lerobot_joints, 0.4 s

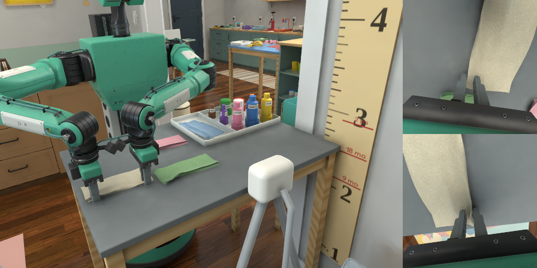R joints 92 52 -100 93 93 -84 -48, 611 -335 14, -7 0 -100, 100 -4 -7, 14. L joints 86 -13 -92 51 91 -88 -28, 621 -185 14, -7 0 -100, -100 4 7, 14. Torso joints 515. Base. Camera 1348 -435 489, -77 48 -41, 55 83 -5
{"right_j1.pos": 91.8, "right_j2.pos": 52.4, "right_j3.pos": -100.0, "right_j4.pos": 92.6, "right_j5.pos": 93.4, "right_j6.pos": -84.4, "right_j7.pos": -48.0, "right_grip.pos": 13, "left_j1.pos": 85.9, "left_j2.pos": -12.9, "left_j3.pos": -92.0, "left_j4.pos": 51.4, "left_j5.pos": 91.0, "left_j6.pos": -88.3, "left_j7.pos": -27.8, "left_grip.pos": 13, "t1.pos": 514.8, "forward.pos": 0.0, "left.pos": 0.0, "turn_left.pos": 0.0}

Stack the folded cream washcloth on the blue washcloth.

{"right_j1.pos": 91.7, "right_j2.pos": 53.1, "right_j3.pos": -100.0, "right_j4.pos": 93.8, "right_j5.pos": 93.3, "right_j6.pos": -84.3, "right_j7.pos": -47.5, "right_grip.pos": 0, "left_j1.pos": 85.8, "left_j2.pos": -12.2, "left_j3.pos": -92.0, "left_j4.pos": 53.6, "left_j5.pos": 90.7, "left_j6.pos": -88.1, "left_j7.pos": -26.3, "left_grip.pos": 0, "t1.pos": 514.4, "forward.pos": 0.0, "left.pos": 0.2, "turn_left.pos": 0.0}
